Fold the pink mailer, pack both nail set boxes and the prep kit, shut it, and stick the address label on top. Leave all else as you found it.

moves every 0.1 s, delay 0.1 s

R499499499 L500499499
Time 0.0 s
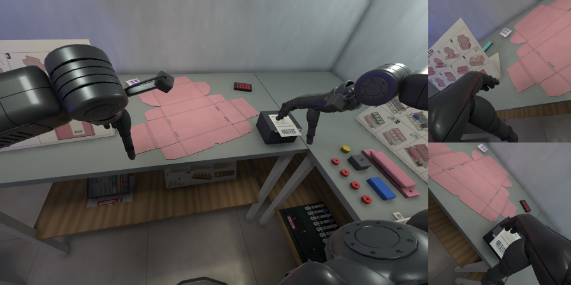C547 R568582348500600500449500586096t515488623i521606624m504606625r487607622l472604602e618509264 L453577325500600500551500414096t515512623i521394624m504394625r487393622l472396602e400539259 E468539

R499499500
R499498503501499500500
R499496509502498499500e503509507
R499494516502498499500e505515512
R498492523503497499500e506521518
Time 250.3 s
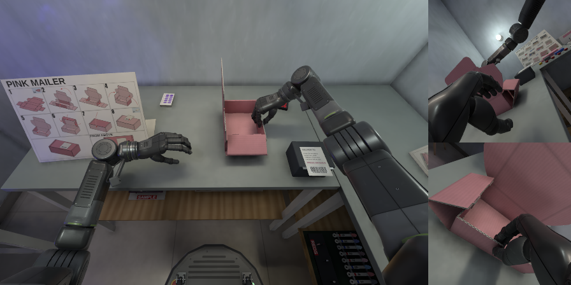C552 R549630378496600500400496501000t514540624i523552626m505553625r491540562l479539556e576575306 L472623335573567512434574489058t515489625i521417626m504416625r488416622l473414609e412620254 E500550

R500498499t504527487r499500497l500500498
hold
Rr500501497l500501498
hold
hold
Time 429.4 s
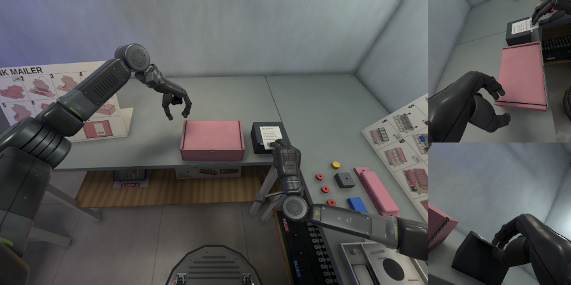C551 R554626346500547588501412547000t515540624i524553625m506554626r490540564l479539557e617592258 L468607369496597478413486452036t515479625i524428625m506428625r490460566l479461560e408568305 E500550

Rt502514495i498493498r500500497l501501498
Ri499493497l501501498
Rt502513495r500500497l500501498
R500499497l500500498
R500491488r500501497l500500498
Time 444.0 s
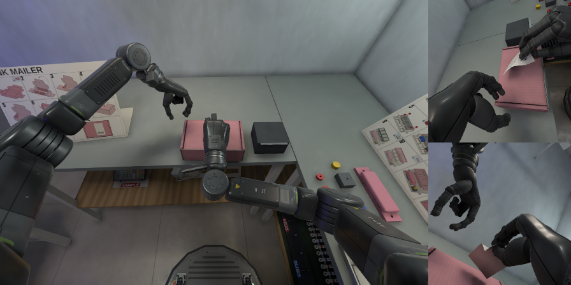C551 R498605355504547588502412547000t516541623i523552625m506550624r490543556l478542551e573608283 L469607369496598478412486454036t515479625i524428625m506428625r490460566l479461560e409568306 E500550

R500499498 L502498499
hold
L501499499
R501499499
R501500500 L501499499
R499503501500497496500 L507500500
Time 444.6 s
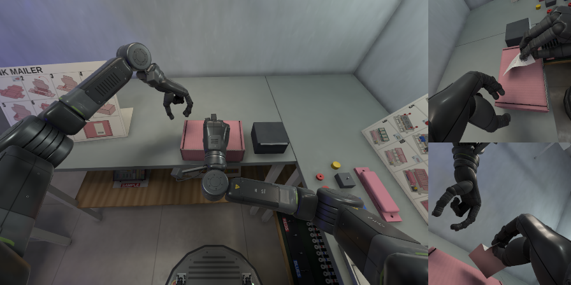C551 R498605355504547588502412547000t516541623i523552625m506550624r490543556l478542551e573608283 L469607369496598478412486454036t515479625i524428625m506428625r490460566l479461560e409568306 E500550

R497506502500493492500 L514502501
R497507504501491490500 L517503501
R497508504501490490500 L517502501
R498511502500492492500 L517502501
R498515500500495494500 L517502501
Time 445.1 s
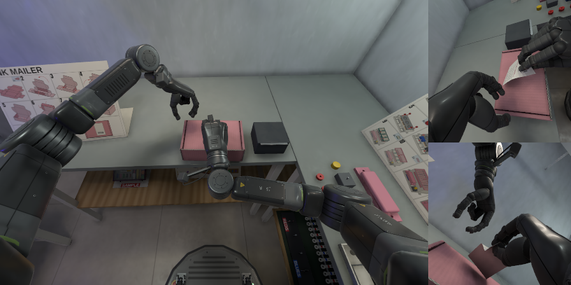C551 R496608357499546589485412545000t516541623i523552625m506550624r490543556l478542551e578605284 L475608370496597478412486454036t515479625i524428625m506428625r490460566l479461560e414569307 E500550

R499516498500497497500e502500499 L517502502
R500517496e500502498 L517502502
R500517496e498504496 L517502501
R500516495t503507497i499494497e497506495 L515502501
R500508496e498503497 L509501500
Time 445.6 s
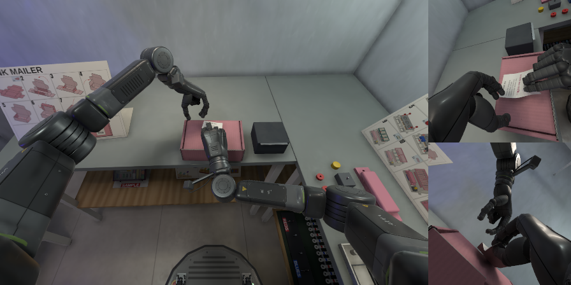C551 R495618356497547588477413545000t516541623i523552625m506550624r490543556l478542551e579606283 L484610371496597478412486454036t515479625i524428625m506428625r490460566l479461560e420569310 E500550

L503500499
R500499499
hold
hold
hold
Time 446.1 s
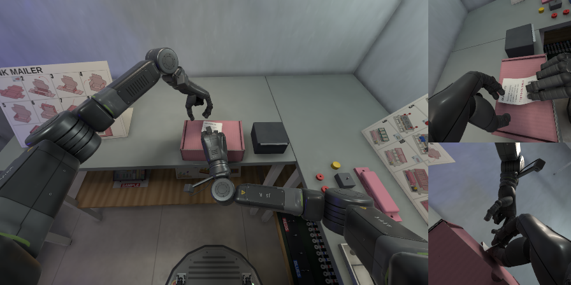C551 R495620356497546588478413545000t516541623i523551624m506550624r490543556l478542551e579606282 L487611371496597478412486454036t515479625i524428625m506428625r490460566l479461560e422569310 E500550

R500499498 L504504498
R500499497501499500500 L508509497
R500499496500498500500 L510511497
R501499496500498500500 L510510497
R501499496 L510510497
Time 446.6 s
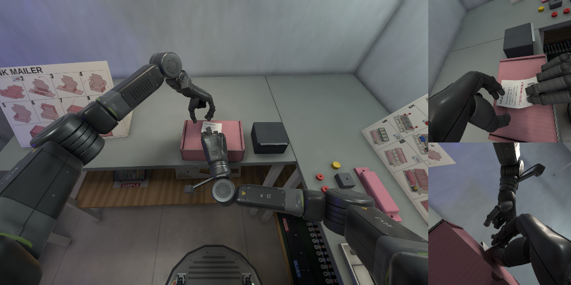C551 R495620355496546589477413544000t516541623i523551624m506550624r490543556l478542551e579606282 L489614371496597478412486454036t515479625i524428625m506428625r490460566l479461560e424571310 E500550

R500499497500499500500 L509510497
R500499498500499500500 L506510497
L503510498
L502511499
L502511499
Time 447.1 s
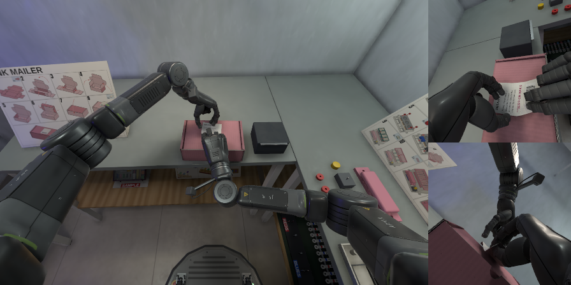C551 R495620354494546589476413544000t516541623i523551624m506550624r490543556l478542551e580606282 L493620370496597478412486454036t515479625i524428625m506428625r490460566l479461560e426574310 E500550

L502510499
L501510499
L500509499500500501500m500497502
Lm500494504
Li499499501m500492504
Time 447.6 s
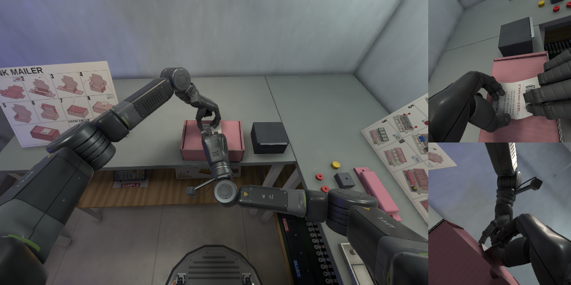C551 R495620354494546589476413544000t516541623i523551624m506550624r490543556l478542551e580606282 L495624371497598479412487454033t515479625i524429625m506433622r490460566l479461560e428576310 E500550

Lm500491504
Li499498501m500490505
Rt504508497i498494497m500496497 Lm500489505
Rt504510497i498493497m500495497 Lm500488505
Rt504508498i498494498m500496498 Li500497501m501486505
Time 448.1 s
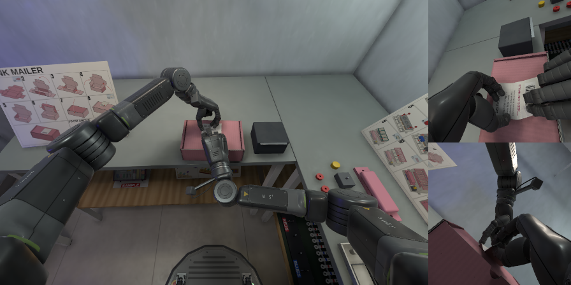C551 R495620354494546589476413544000t516541623i523551624m506550624r490543556l478542551e580606282 L495623371497598480412488454033t515479625i524429625m506433623r490460566l479461560e428576310 E500550

Rt504510497m499496498 Lm501485505
Rt503507497m499497498 Lm501484506
Rt502505498i499496498 Lm500484506
R500497499t501502499i500499499m500499499 Lm500483505
R500496499t500499500i500501500m501501500 Li500498500m500482505
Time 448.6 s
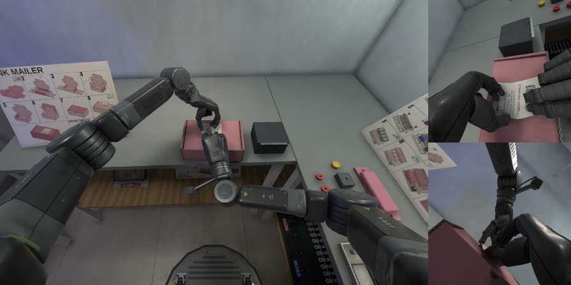C551 R495620354494546589476413544000t517541623i523551625m506550624r490543556l478542551e580606282 L495623371497598480412488454034t515479625i524428626m506432624r490460566l479461560e428576310 E500550

Rt500499500i500502500m501502500 Lm500481505
Rt500499500i500503500m501503500 Lm500480505
Rt500499499i500503500m500503500 Lm500479505
Rt500495500i500507501m500508501r500499501l500499501 Lm500478505
Rt499487500i501512501m500514501r500497503l500500503 Lm500478505
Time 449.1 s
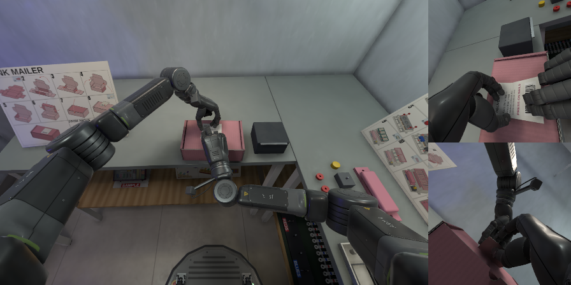C551 R495619354494546589476413544002t517537624i523554624m507553624r490543556l478542551e581606283 L494623371497598480412488454035t515479625i524426626m506431624r490460566l479461560e428575310 E500550

Rt498486500m500512501r500498506l500499504 Li500500499m500477506
Rt497487500i501507500r500499504 Li500501500m500476506
Rt496491500i500503500r500500503l501498505 Lm499476505
Rr500500502l501498503 Li500501500m499475505
Rt498498500r500500502l501499503
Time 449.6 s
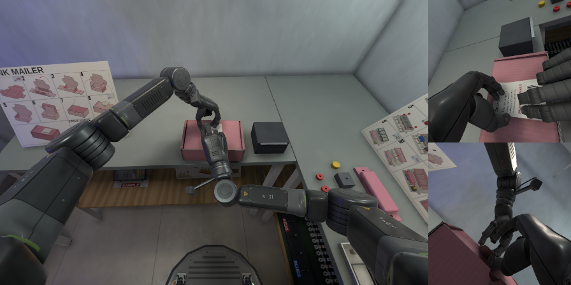C551 R495619354494546589476413543031t516521624i524566625m507567625r490540561l478540556e581606283 L494623371497598480412488453035t515479625i524427626m506430625r490460566l479461560e428575310 E500550

Rt498500500r500500502
Rt498502500r500500502l500500502 Lm500474504
Rt499503500r500500502l500500501
Rt499503500r500500502 Lm500474504
Rt500503500 Lm500474504
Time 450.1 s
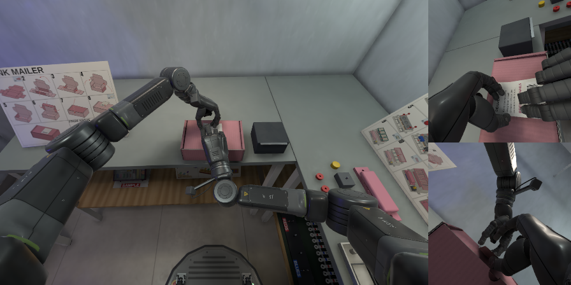C551 R495619354494546589476413543031t514521624i524567625m507567625r490540565l478539560e581606283 L494623371497598480412488453035t515479625i524428625m506429625r490460566l479461560e428575310 E500550

Rt500503500
Lm500474504
Rt501502500
Lm500473504
hold
